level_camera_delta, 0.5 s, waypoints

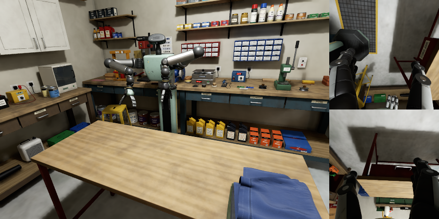R -383 540 1518, -17 91 -38, 95 6 -30, 126, tips 0 -76 145, 23 74 146, 0 74 147, -23 74 147. L -16 477 1445, -4 100 -8, -42 -9 -90, 126, tips 0 76 145, 23 -74 147, 0 -74 147, -23 -74 147. Base. Camera 1463, -2 37 93, 100 5 0

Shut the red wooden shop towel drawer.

done
